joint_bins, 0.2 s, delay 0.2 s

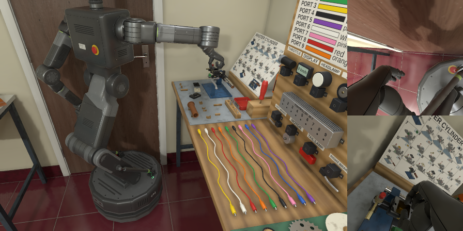R joints 82 53 -100 90 46 -75 99, 542 -379 951, 2 1 -100, 65 -76 1, 4, tips 17 33 106, 18 60 108, 7 43 68, -10 41 60, -22 41 54. L joints -44 6 1 77 3 -39 89, -70 257 531, -11 -55 -83, 5 -84 54, 96, tips 15 12 123, 21 -106 124, 4 -106 125, -13 -107 122, -28 -104 102. Torso joints 383. Base. Camera -740 -973 1484, 68 50 -54, 59 -81 0

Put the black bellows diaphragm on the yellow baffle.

131 129 130 131 130 124 126 11 128 128 128 128 128 128 129 128 129 128 128 129 128 128 129 128 128 128 128 128 128 128 255 128 128 128 128 128 128 128 128 128 128 128 128 128 128 128 128 128 128 128
